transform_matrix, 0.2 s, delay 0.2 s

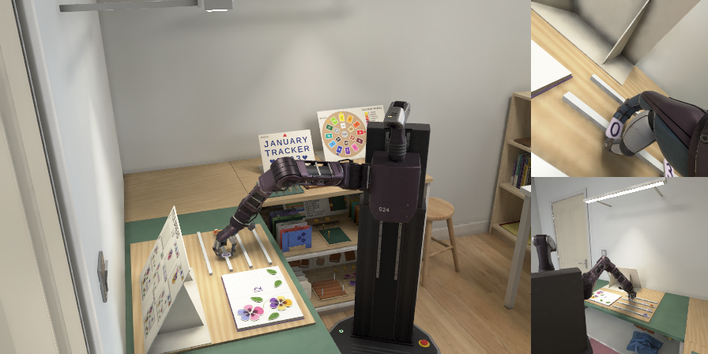R 276 -604 830, 6 1 -100, 50 -87 2, 32, tips 13 17 105, 20 61 105, 5 61 105, -8 34 53, -18 33 48. Base. Camera 1783 -24 1819, -89 -24 -39, -25 97 -3
matrix: 0.866 0.498 0.056 0.276 0.498 -0.867 0.009 -0.604 0.053 0.020 -0.998 0.830; gripper: 0.032; thumb: 0.013 0.017 0.105; index: 0.020 0.061 0.105; middle: 0.005 0.061 0.105; ring: -0.008 0.034 0.053; little: -0.018 0.033 0.048
base: 0.000 0.000 0.000

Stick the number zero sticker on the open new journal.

matrix: 0.866 0.497 0.056 0.275 0.497 -0.867 0.009 -0.604 0.053 0.020 -0.998 0.841; gripper: 0.017; thumb: 0.013 0.020 0.104; index: 0.020 0.060 0.105; middle: 0.005 0.060 0.105; ring: -0.008 0.035 0.053; little: -0.018 0.033 0.047
base: 0.000 0.000 -0.001
